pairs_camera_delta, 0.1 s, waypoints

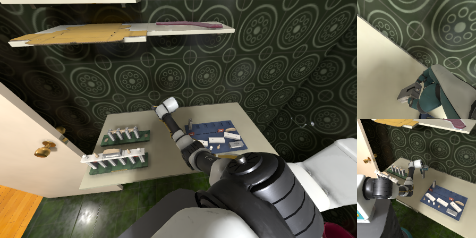R -71 -20 888, 0 70 72, -13 -71 69, 20, tips 15 23 124, 14 70 125, 6 45 63, -10 43 56, -22 42 51. Base. Head -38 46. Camera 764, 0 -69 -72

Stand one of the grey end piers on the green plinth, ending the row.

position x=-73 y=+20 z=-21 rotation rx=+0.0 ry=-0.4 rz=-0.4 grip=-15 thumb thumb_x=+2 thumb_y=+20 thumb_z=-5 index index_x=+3 index_y=-20 index_z=-6 middle middle_x=+0 middle_y=+0 middle_z=+0 ring ring_x=+0 ring_y=-1 ring_z=+1 little little_x=+1 little_y=-1 little_z=+1 | base forward=+0 left=+0 turn_left=+0.0 | head pan=+0.5 tilt=+0.0
